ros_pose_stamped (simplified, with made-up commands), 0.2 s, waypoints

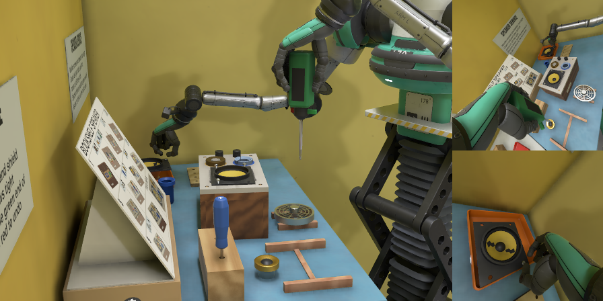R 418 -618 73, 0 0 -100, 40 -92 0, 6, tips 18 32 106, 18 62 108, 7 43 74, -10 40 66, -21 39 59. L 418 29 395, 0 0 -100, -48 88 0, 36, tips 16 -21 124, 21 -72 126, 4 -71 125, -13 -68 122, -28 -66 109. Base. Camera 1107 858 593, -50 -81 -30, -85 53 -2
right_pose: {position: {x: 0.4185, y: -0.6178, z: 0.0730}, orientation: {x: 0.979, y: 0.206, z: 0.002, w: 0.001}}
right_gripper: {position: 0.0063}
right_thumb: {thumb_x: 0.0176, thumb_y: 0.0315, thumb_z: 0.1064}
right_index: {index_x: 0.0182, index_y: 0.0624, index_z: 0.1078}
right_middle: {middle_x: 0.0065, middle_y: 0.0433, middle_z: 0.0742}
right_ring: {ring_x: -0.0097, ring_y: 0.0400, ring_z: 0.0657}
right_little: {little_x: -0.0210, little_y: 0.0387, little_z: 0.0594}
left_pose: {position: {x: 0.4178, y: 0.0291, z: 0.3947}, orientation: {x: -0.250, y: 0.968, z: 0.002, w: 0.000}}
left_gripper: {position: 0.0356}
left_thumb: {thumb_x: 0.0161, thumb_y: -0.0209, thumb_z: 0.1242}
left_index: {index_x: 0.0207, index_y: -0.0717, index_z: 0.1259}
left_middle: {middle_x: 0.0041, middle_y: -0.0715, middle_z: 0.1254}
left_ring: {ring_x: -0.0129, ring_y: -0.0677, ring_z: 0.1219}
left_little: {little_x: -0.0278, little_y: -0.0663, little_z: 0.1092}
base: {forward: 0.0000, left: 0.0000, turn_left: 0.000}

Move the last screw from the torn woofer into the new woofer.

right_pose: {position: {x: 0.4186, y: -0.6178, z: 0.0677}, orientation: {x: 0.979, y: 0.206, z: 0.002, w: 0.001}}
right_gripper: {position: 0.0066}
right_thumb: {thumb_x: 0.0177, thumb_y: 0.0316, thumb_z: 0.1061}
right_index: {index_x: 0.0182, index_y: 0.0618, index_z: 0.1077}
right_middle: {middle_x: 0.0065, middle_y: 0.0433, middle_z: 0.0743}
right_ring: {ring_x: -0.0098, ring_y: 0.0407, ring_z: 0.0649}
right_little: {little_x: -0.0207, little_y: 0.0386, little_z: 0.0593}
left_pose: {position: {x: 0.4176, y: 0.0291, z: 0.3958}, orientation: {x: -0.250, y: 0.968, z: 0.002, w: 0.001}}
left_gripper: {position: 0.0205}
left_thumb: {thumb_x: 0.0167, thumb_y: -0.0598, thumb_z: 0.1093}
left_index: {index_x: 0.0200, index_y: -0.0496, index_z: 0.1197}
left_middle: {middle_x: 0.0043, middle_y: -0.0578, middle_z: 0.1206}
left_ring: {ring_x: -0.0119, ring_y: -0.0622, ring_z: 0.1203}
left_little: {little_x: -0.0277, little_y: -0.0662, little_z: 0.1091}
base: {forward: 0.0000, left: -0.0001, turn_left: 0.000}
